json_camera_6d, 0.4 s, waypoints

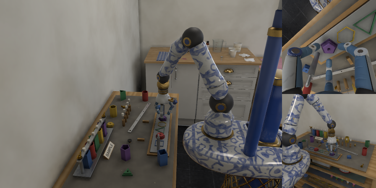R 138 124 1382, 5 89 45, -96 16 -21, 53, tips 0 -34 146, 29 17 147, -30 17 147. Base. Camera 1681, -4 -89 -45
{"arm": {"position": [0.138, 0.124, 1.382], "rotation": [0.260, 0.424, -0.868, -0.965, 0.156, -0.212], "gripper": 0.053, "thumb": [0.000, -0.034, 0.146], "index": [0.029, 0.017, 0.147], "middle": [-0.030, 0.017, 0.147]}, "base": [0.000, 0.000, 0.000]}

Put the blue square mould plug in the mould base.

{"arm": {"position": [0.131, 0.039, 1.391], "rotation": [0.239, 0.429, -0.871, -0.970, 0.144, -0.195], "gripper": 0.057, "thumb": [0.000, -0.036, 0.146], "index": [0.031, 0.018, 0.147], "middle": [-0.032, 0.018, 0.147]}, "base": [0.000, 0.000, 0.000]}
